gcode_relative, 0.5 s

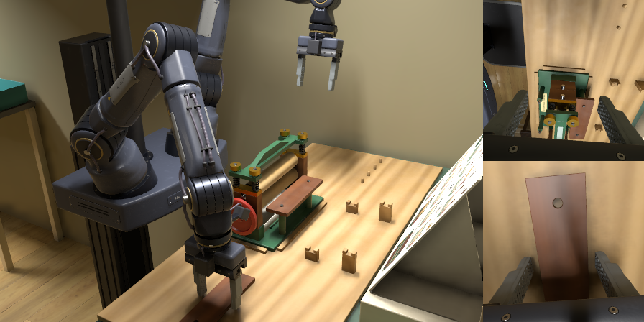R 494 -343 30, 1 0 -100, 100 0 1, 71. L 423 241 289, 0 -24 -97, 100 -1 0, 80. Base. Camera 995 -989 691, -50 76 -42, 84 54 -5

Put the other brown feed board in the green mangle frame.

T1 G91 G1 X0.3 Y-3.3 Z-3.0 A0.0 B0.0 C0.0 S42.0
